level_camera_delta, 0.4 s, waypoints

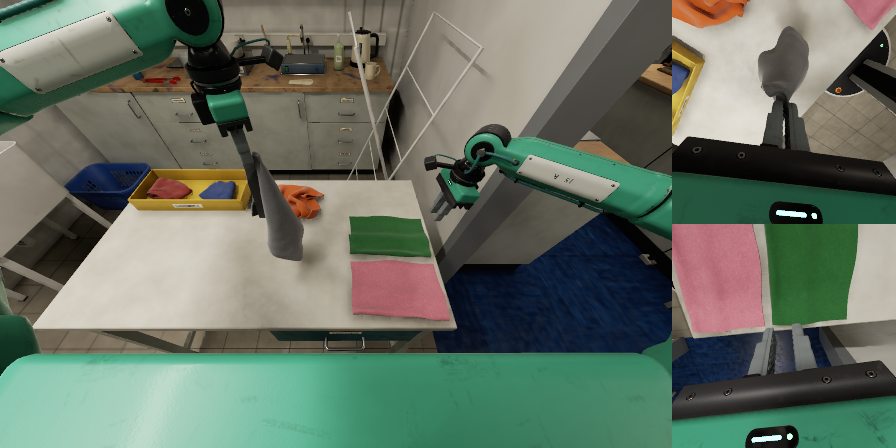R 279 470 409, -17 99 -3, -6 3 100, 20. L -173 257 367, 0 100 0, 43 0 -90, 4. Base. Head 0 52. Camera 1517, 0 79 62, 100 0 0

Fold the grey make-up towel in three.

R468497503497494516500 L503499500500534500496 B500500500 E500500
